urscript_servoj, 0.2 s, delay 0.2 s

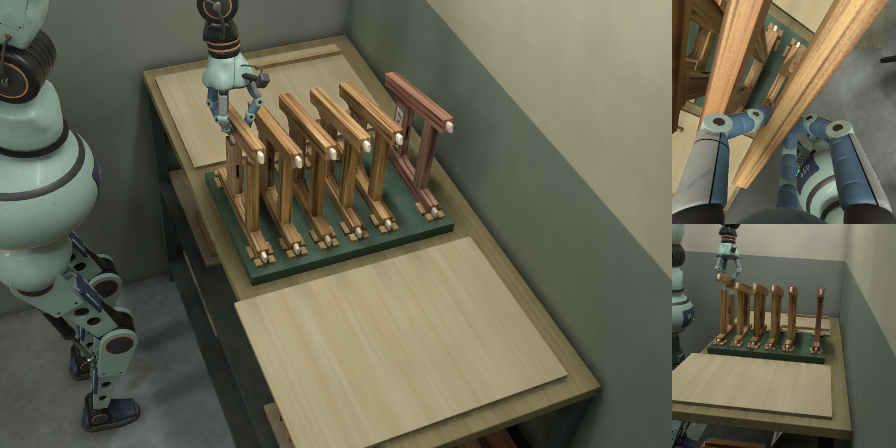R joints 27 4 119 -14 45 162, 342 -234 273, 1 -25 -97, -100 1 -2, 17, tips 0 -24 146, 6 11 141, -5 12 141. Torso joints 308. Base. Camera -32 -1434 1315, 32 62 -72, 92 -39 7
servoj([0.4787, 0.0729, 2.0802, -0.2400, 0.7928, 2.8360])
rq_move(224)
set_thumb([0.000, -0.024, 0.146])
set_index([0.006, 0.011, 0.141])
set_middle([-0.005, 0.012, 0.141])
set_torso([0.308])
set_base([0.000, 0.000, 0.0000])

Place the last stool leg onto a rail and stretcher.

servoj([0.4666, 0.1036, 2.0855, -0.2446, 0.7606, 2.8594])
rq_move(251)
set_thumb([0.000, 0.008, 0.127])
set_index([-0.013, -0.008, 0.122])
set_middle([0.015, -0.008, 0.122])
